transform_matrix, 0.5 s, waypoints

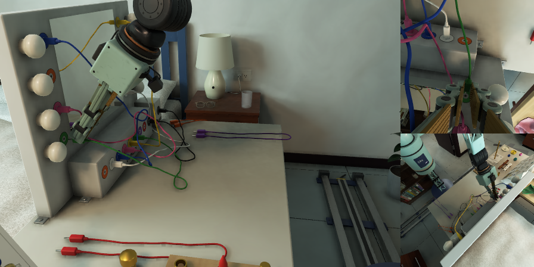R 981 227 180, 63 0 -78, 0 100 -1, 12. Camera 585 869 479, 17 -90 -41, -98 -17 -2
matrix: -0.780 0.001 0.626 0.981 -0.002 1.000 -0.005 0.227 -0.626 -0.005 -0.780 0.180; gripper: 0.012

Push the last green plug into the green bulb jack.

matrix: -0.779 0.000 0.627 0.994 -0.003 1.000 -0.004 0.227 -0.627 -0.005 -0.779 0.181; gripper: 0.000
